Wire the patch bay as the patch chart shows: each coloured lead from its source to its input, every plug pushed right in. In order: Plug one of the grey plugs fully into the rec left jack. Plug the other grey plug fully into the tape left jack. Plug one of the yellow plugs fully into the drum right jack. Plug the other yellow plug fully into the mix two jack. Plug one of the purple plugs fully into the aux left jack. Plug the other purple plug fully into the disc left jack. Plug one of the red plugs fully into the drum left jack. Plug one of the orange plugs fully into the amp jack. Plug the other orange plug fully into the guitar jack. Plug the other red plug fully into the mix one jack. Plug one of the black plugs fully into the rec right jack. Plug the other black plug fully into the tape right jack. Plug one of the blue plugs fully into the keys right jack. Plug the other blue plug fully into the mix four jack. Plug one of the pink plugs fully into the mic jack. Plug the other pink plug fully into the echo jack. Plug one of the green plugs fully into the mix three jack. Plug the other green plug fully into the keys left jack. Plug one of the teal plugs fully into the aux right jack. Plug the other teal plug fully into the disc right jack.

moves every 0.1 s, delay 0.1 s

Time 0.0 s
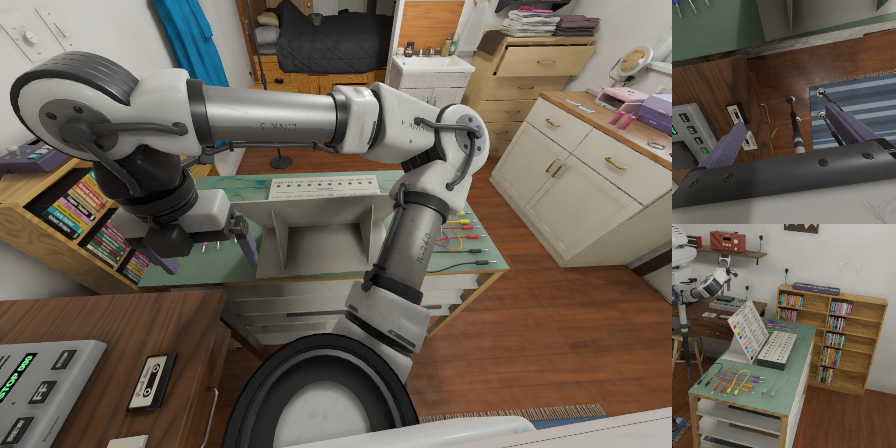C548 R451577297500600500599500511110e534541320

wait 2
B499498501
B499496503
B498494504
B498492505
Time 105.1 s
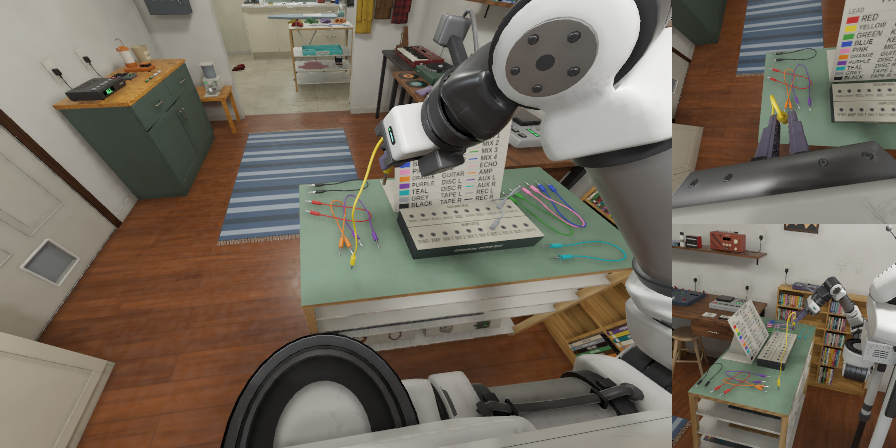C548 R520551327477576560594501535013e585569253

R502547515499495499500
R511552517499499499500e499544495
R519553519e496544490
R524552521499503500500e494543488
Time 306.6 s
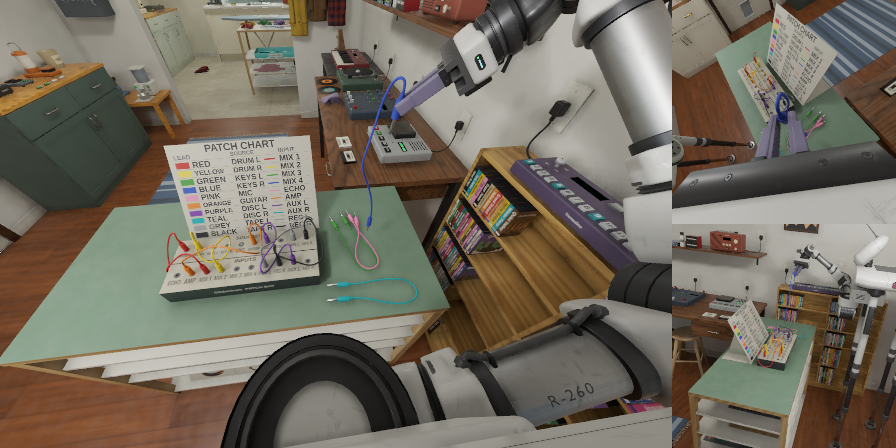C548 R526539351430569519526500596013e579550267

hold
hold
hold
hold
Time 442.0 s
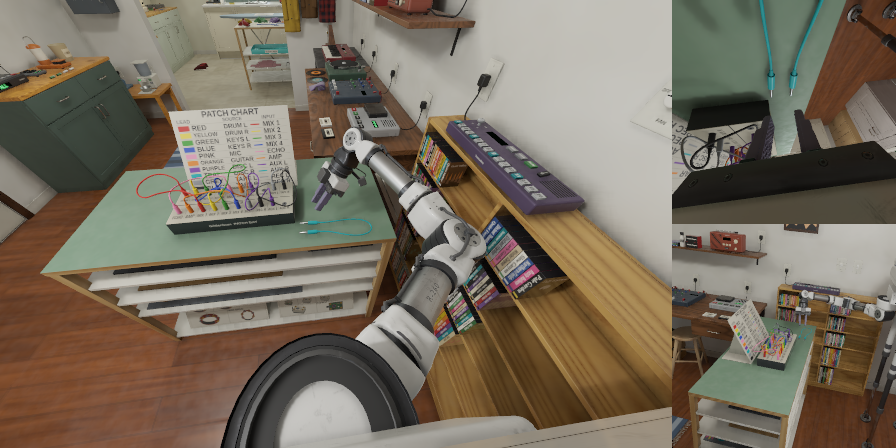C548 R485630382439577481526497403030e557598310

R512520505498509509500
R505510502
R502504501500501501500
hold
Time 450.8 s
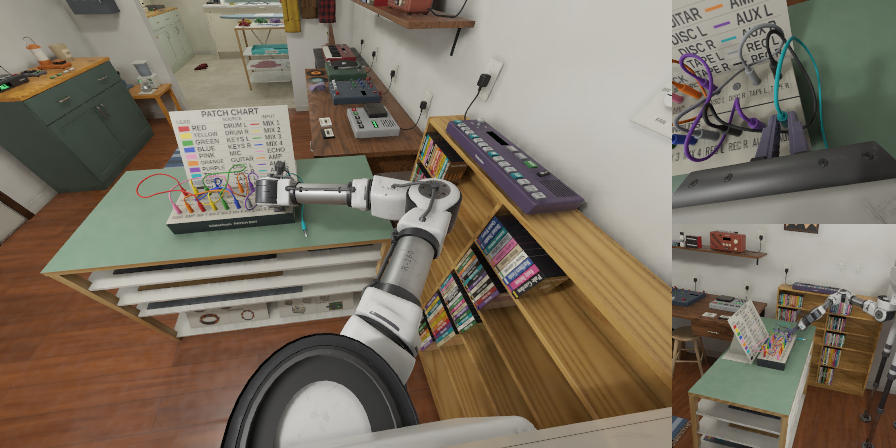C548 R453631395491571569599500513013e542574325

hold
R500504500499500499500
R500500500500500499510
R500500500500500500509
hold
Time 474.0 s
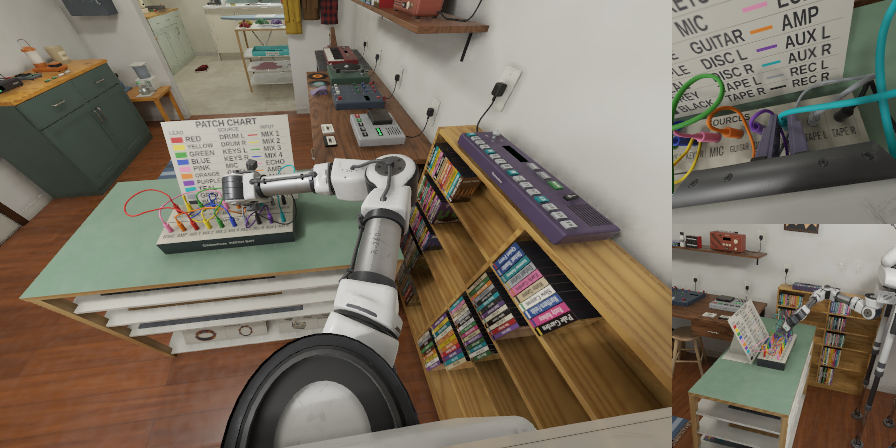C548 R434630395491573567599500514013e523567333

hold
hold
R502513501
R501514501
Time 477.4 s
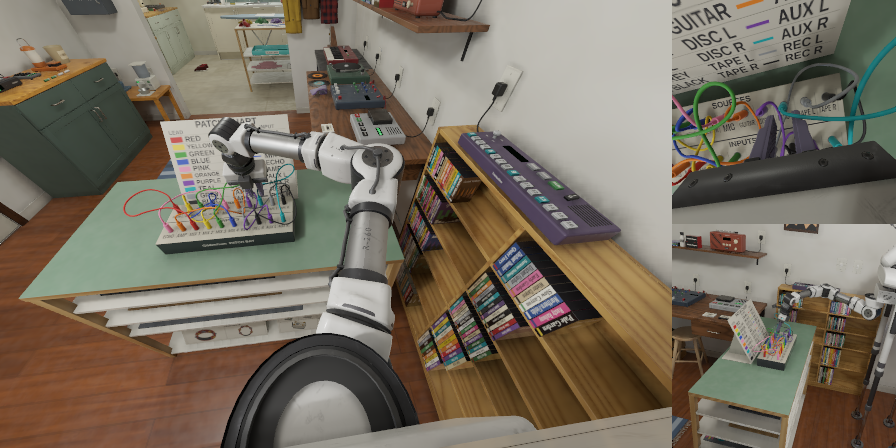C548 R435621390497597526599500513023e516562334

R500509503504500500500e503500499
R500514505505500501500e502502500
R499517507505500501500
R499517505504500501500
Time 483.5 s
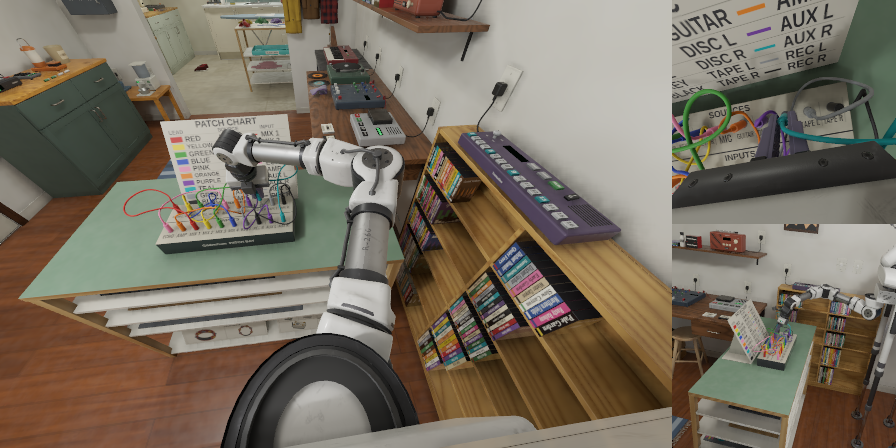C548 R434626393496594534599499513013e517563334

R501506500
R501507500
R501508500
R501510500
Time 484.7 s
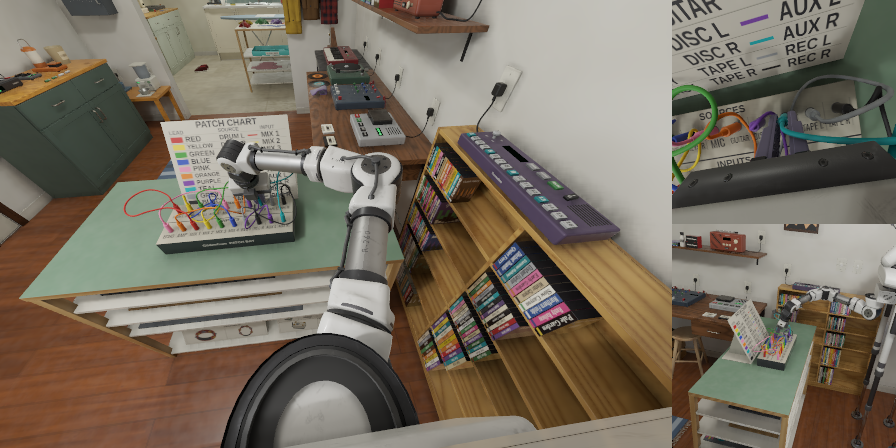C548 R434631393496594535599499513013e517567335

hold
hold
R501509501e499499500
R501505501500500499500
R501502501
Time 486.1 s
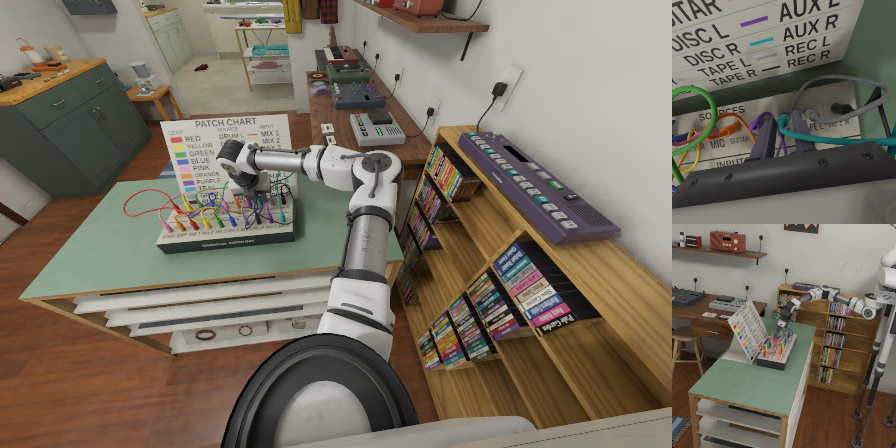C548 R434631393496594535599499512023e517566334

R501490495499516500500
R500485493498523500500
R499483491498526500500e484487501
R499485490498525500500e484488501
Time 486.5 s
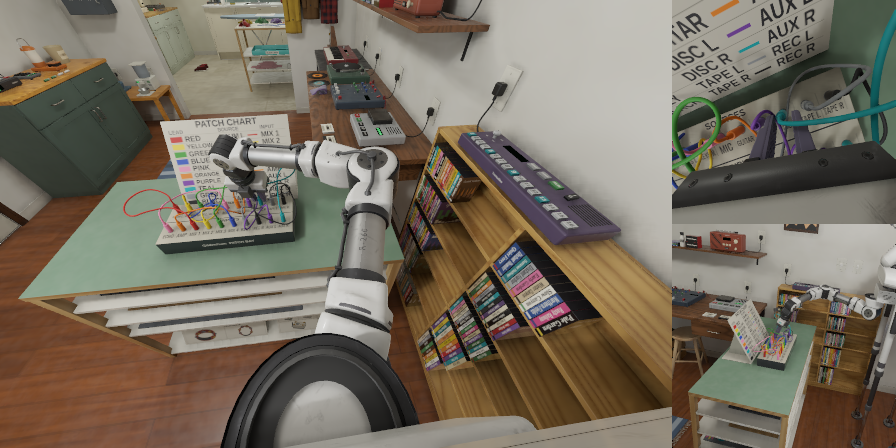C548 R435627391503594533600500491023e514564334

R500489491499519500500e490491500
R500493494499513500500
R500497497499507500500
hold
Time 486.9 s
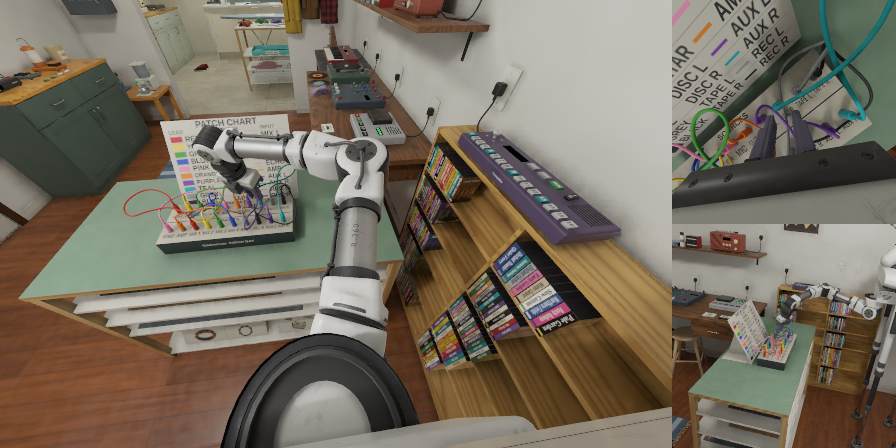C548 R434622388512595529593500463023e509560334

hold
R500500500
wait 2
R499505501497500501500
R498510501494500502500
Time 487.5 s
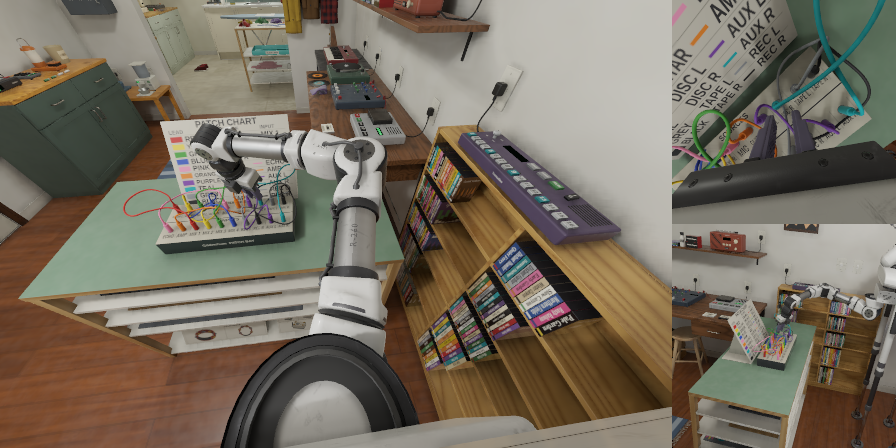C548 R434622388512596527592500461023e509560335

R497513502492500503500
R497513502493500503500
R498515501496500502500
R499517500
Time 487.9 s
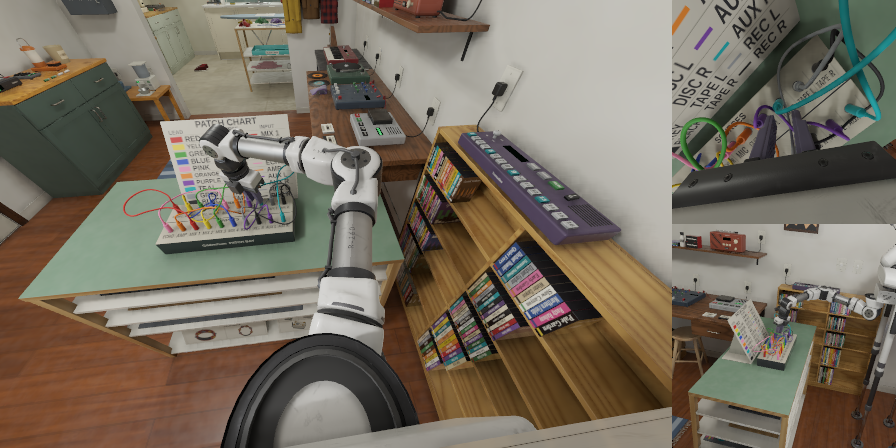C548 R433628388508598518592499461023e507566336

R500517500
R501515500e502505500
R501512500e501503500
R501509500500500500488e501502500
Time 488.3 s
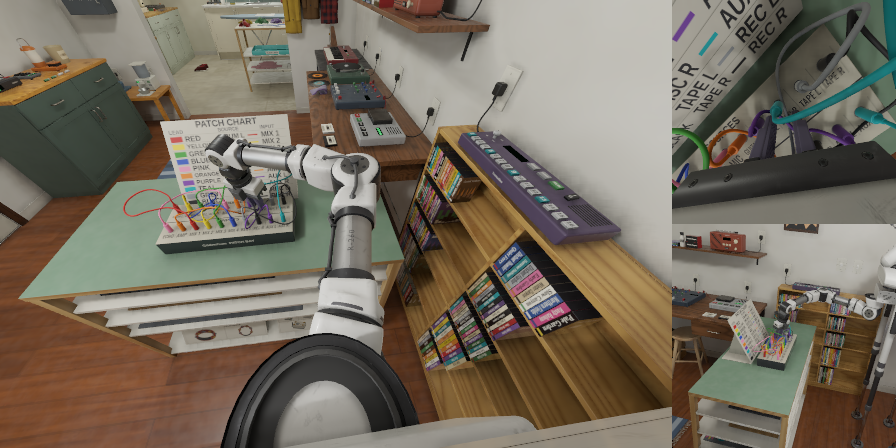C548 R433634388508598518592499461023e508568336

R503506499
R506503498
R508502497
R510502497
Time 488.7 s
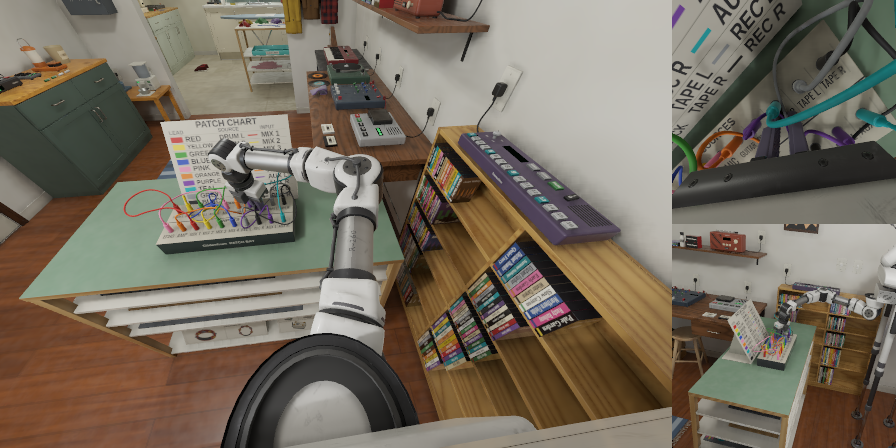C548 R434636387507598518592500461012e509569336

R511502498
R511502498
R511502498
R510502498
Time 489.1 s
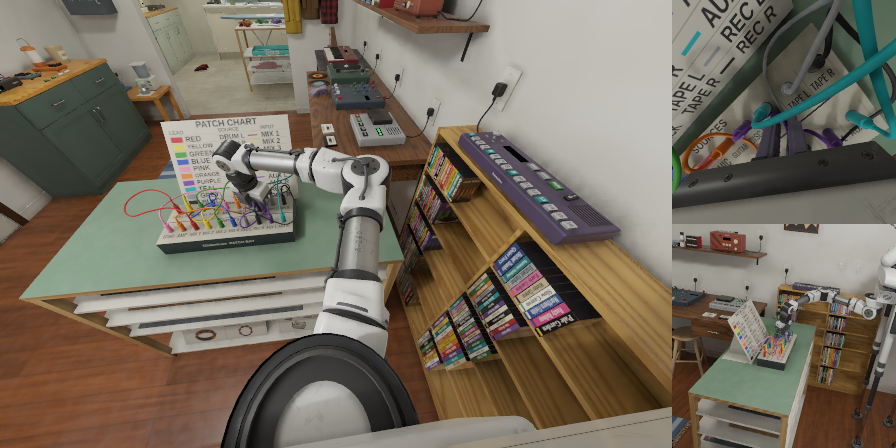C548 R437635386507598518592501461012e513569335

hold
hold
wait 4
R503501500
R501498501500500499500
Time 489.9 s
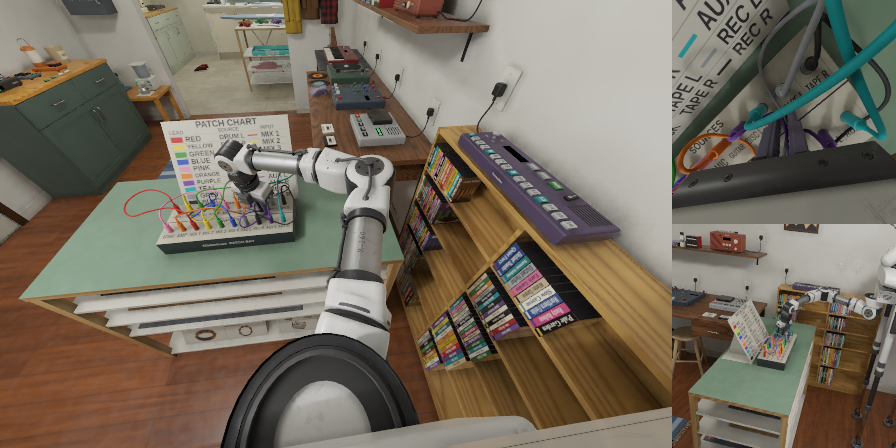C548 R438635386507598519592501461012e514569335

R501495501500496499500
R502492500500491499500
R501487501500484499500e505492498
R498482503500478499500e503489498
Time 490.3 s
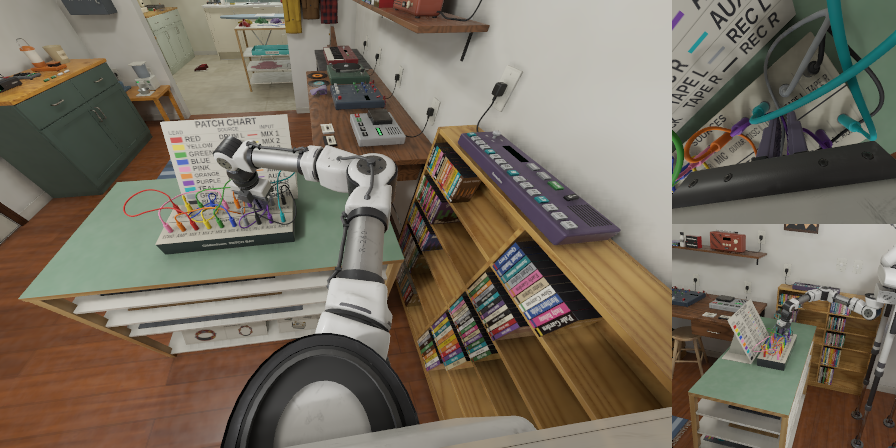C548 R438631386505598520597500474011e515567334

R496484504500480500500
R497492503
hold
hold
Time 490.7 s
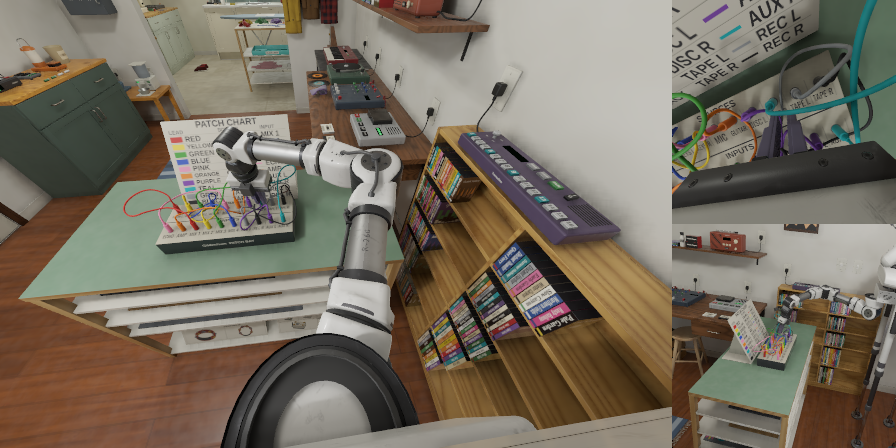C548 R437627387502598521600500491011e516565334

R497496502500494500508
R494493505500488500500
R493492506500486500500
R494492506500487500500
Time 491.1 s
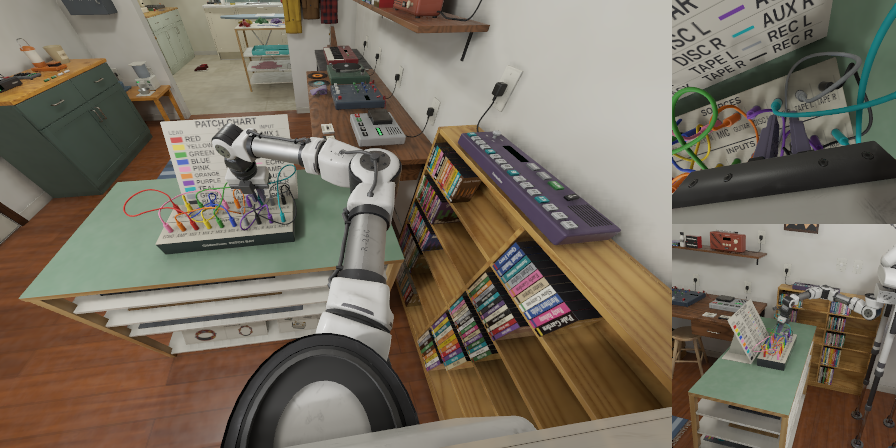C548 R436625389499598521600500502019e515565334

R496495504500492500500
R498498501500497500500
R500500500
hold
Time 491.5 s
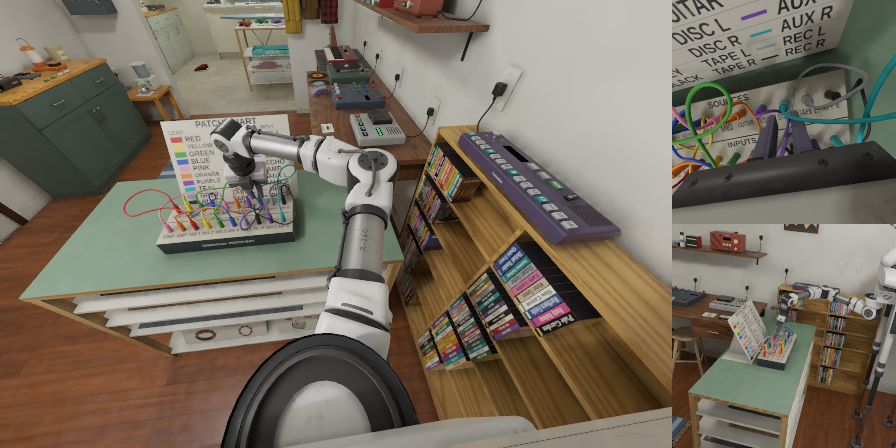C548 R434623390497598520599500512019e514565334

hold
hold
R500505504502500500500
R499509507503500501500
R499512507503500500500
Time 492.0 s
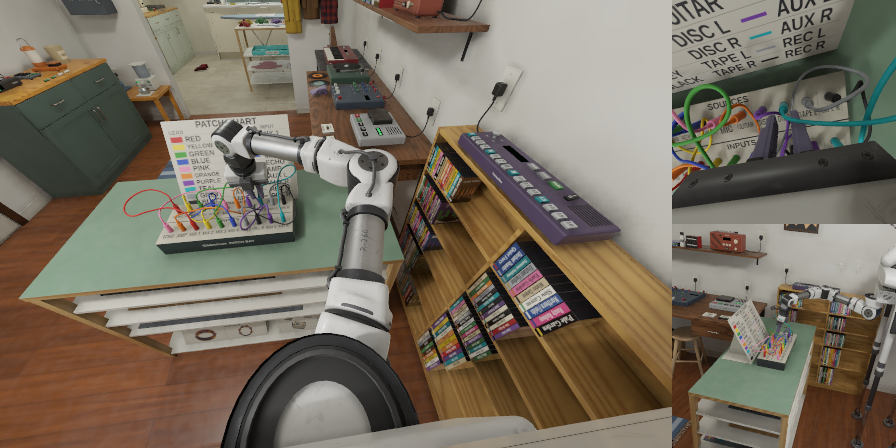C548 R434625391497597522599500512019e515565335

R500513505e498504501
R500512503e500503500
R500509502e500503500
R500505501e500502500
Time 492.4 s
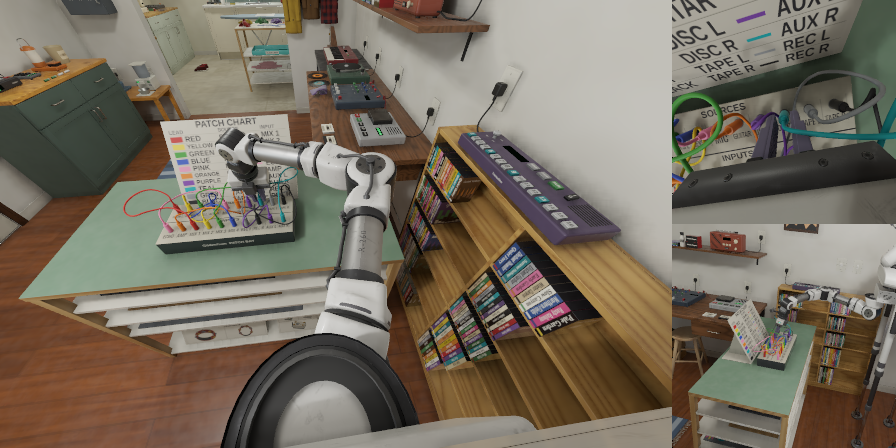C548 R434629393497597524599500512019e514567335

hold
hold
R500500500500500500481
hold
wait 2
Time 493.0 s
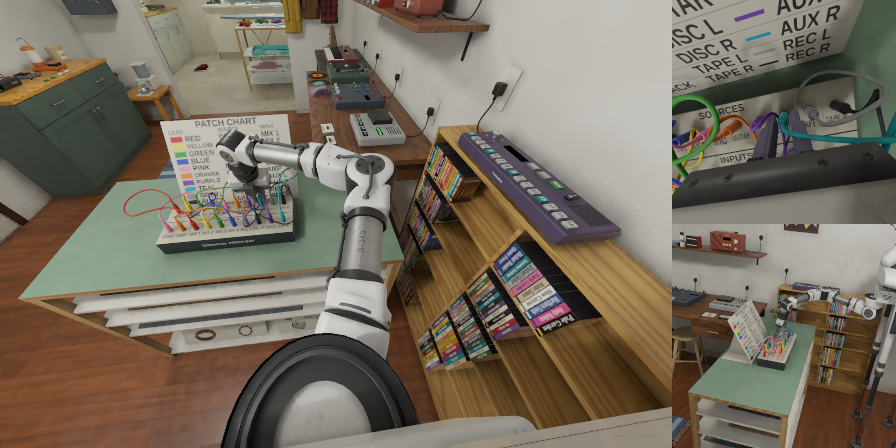C548 R434630393497597524599500512017e514568335

hold
hold
hold
hold
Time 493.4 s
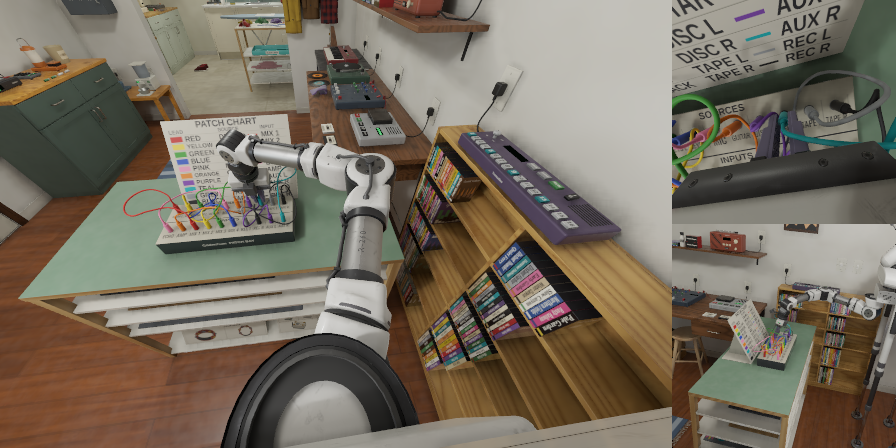C548 R434630393497597524599500512013e514568335

R500501500
R500504500
R500506500
R500508500
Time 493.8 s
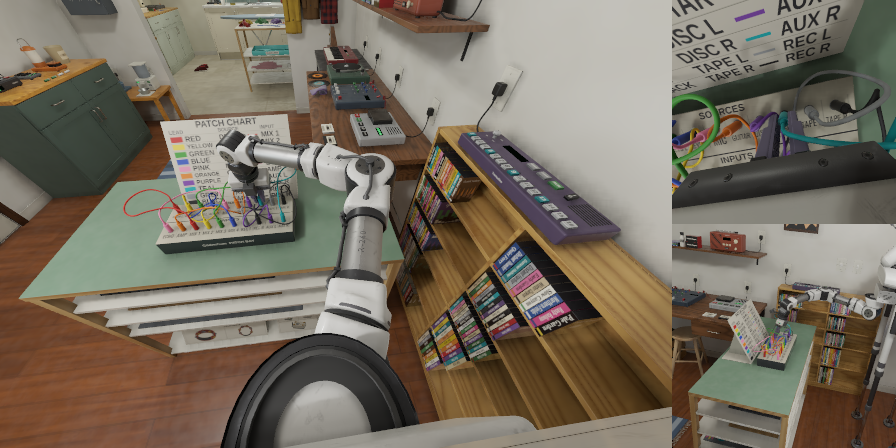C548 R434630393497597525599500512013e514568335

R500510500499500500500
R500511500
R500511500
R500512500
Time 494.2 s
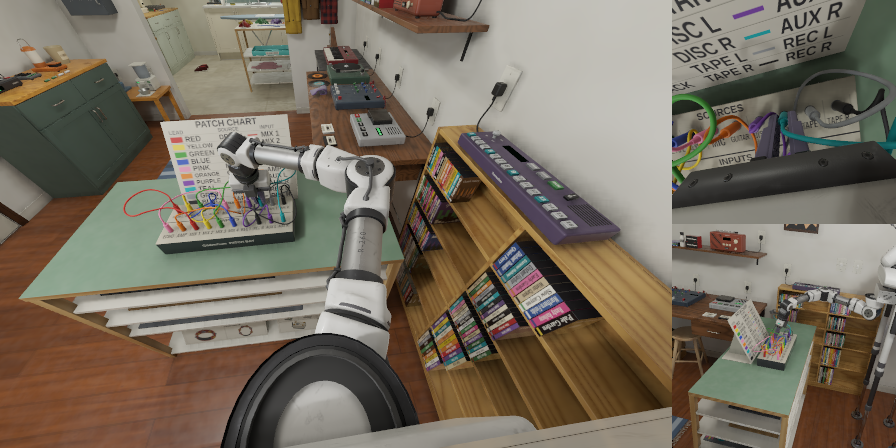C548 R434632393497597525599500512013e514569335

R500513500
hold
hold
R500507500499500500500
R500501500500500500510
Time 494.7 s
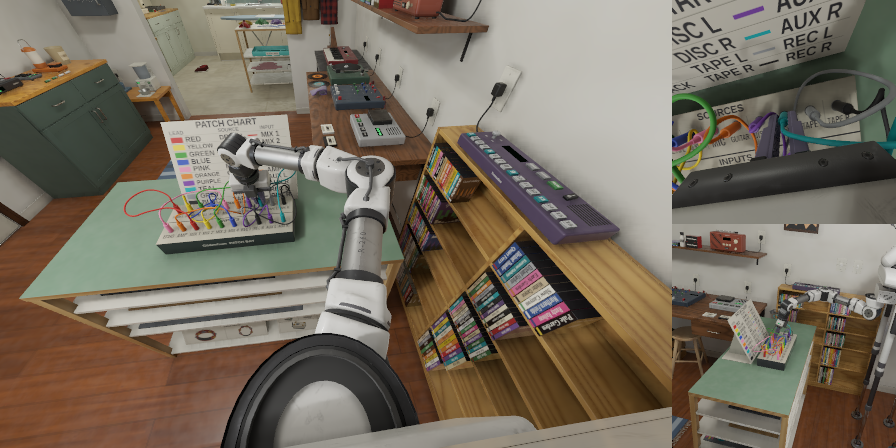C548 R434632393497597525599500512013e514569336

R500500500500500500508
hold
hold
R500499500
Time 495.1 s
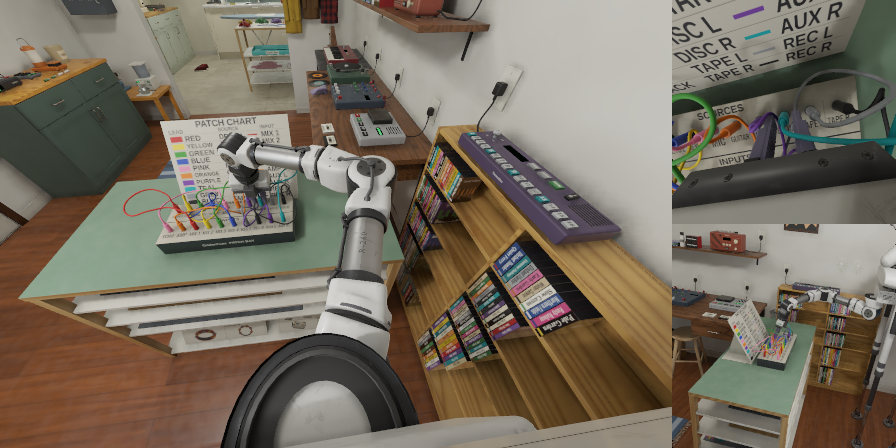C548 R434631393497597525599500512023e515569335

R500496499
R501490497e501491499
R501479495e502485498
R501468493500500500519e503482497
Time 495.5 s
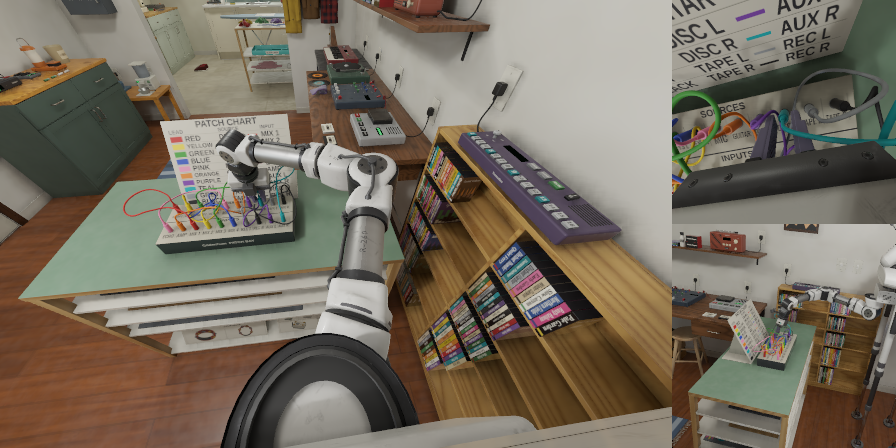C548 R434627392497597525599500512021e515566334

R501457490e505478495
R502449487501500500500e506473493
R503445483502500500500e508471491
R503446480503500500500e508471490
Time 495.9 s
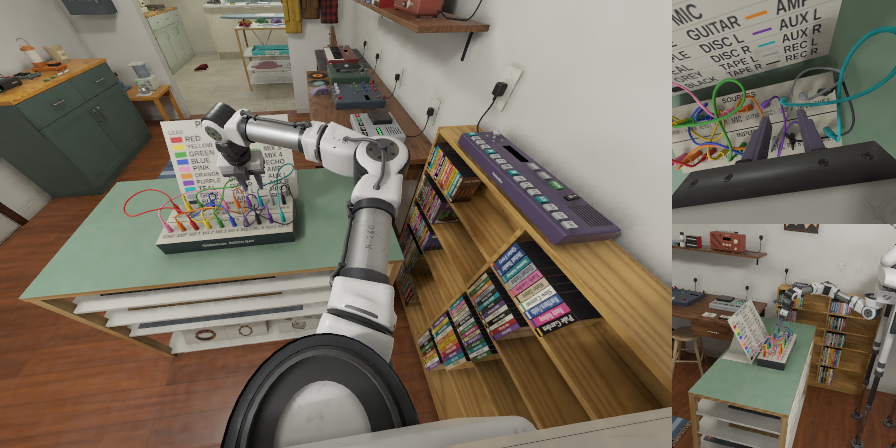C548 R435609387496596526599500512040e517558333

R503450474504500500500e511471488
R504455468505500500500e514481489
R505463462505500500500e516492492
R506473462505500501500
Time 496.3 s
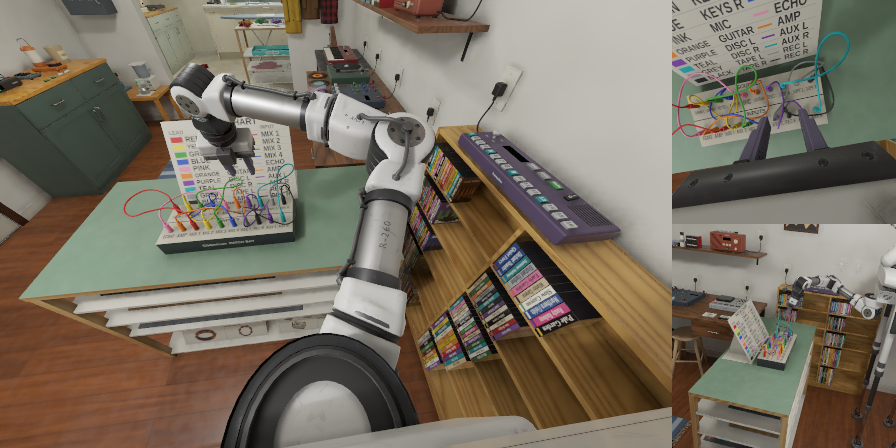C548 R436587373496594534599500512040e523547327

R505484469
R503493478502500500500
R501498489
hold
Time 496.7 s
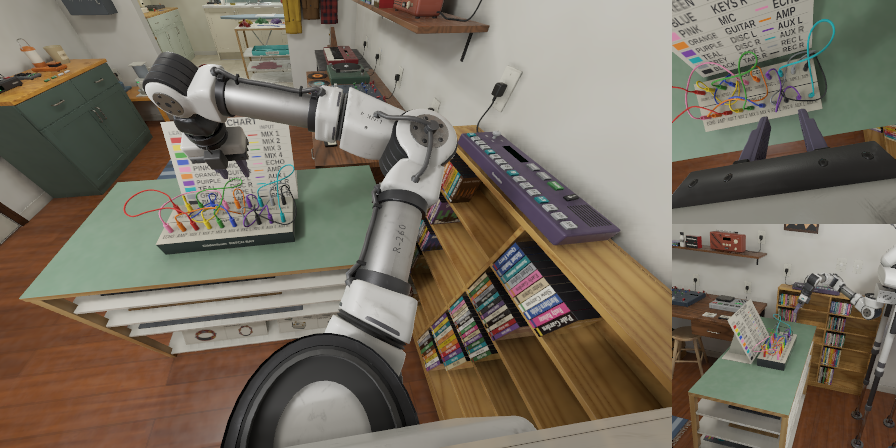C548 R438583363495593537599500512040e527545325

hold
hold
hold
hold
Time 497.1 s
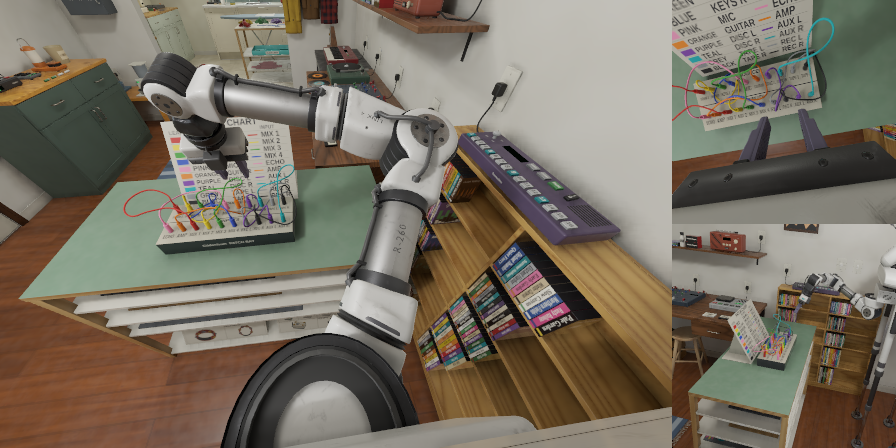C548 R438583363495593537599500512040e527545325

hold
hold
hold
hold
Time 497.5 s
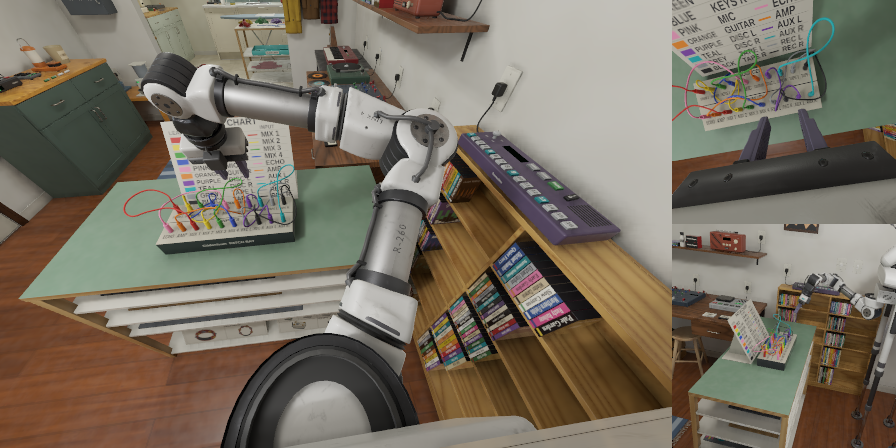C548 R438583363495593537599500512040e527545325

done
